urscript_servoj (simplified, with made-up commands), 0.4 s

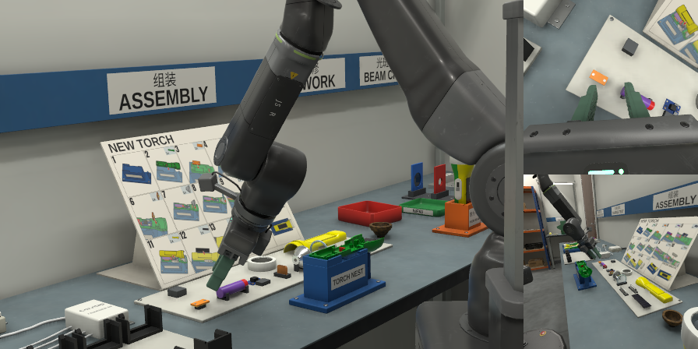R joints -63 45 101 41 -1 111, 341 439 862, 26 50 -83, 96 -6 27, 38. Torso joints 478. Base. Camera -919 222 1240, 98 11 -16, 10 -99 -4
servoj([-1.0978, 0.7837, 1.7658, 0.7215, -0.0092, 1.9293])
rq_move(166)
set_torso([0.478])
set_base([0.000, 0.000, 0.0000])

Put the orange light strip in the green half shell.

servoj([-1.1268, 0.8083, 1.7421, 0.8817, -0.0779, 2.0922])
